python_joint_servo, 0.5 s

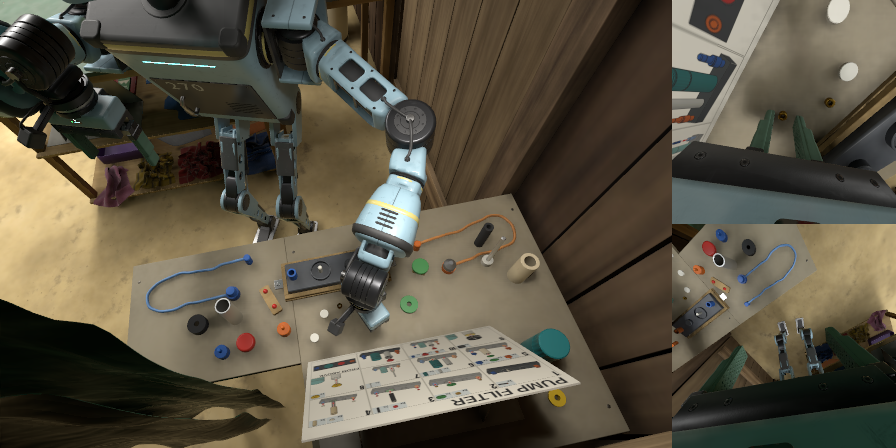R joints 129 7 -67 86 104 -116 85, 432 4 376, 0 0 -100, 0 -100 0, 110. L joints 106 56 -98 71 -90 74 148, 558 465 24, 0 1 -100, -74 -68 -1, 27. Torso joints 421. Base. Camera 794 486 889, -47 -13 -87, -17 98 -6
right.servo_j([2.253, 0.127, -1.163, 1.509, 1.810, -2.017, 1.488])
right.gripper.move(0.110)
left.servo_j([1.854, 0.983, -1.711, 1.246, -1.578, 1.290, 2.585])
left.gripper.move(0.027)
torso.move(0.421)
base.move(0.000, 0.000, 0.000)

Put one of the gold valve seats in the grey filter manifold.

right.servo_j([2.252, 0.126, -1.163, 1.508, 1.810, -2.016, 1.487])
left.servo_j([1.842, 0.973, -1.711, 1.228, -1.579, 1.279, 2.580])
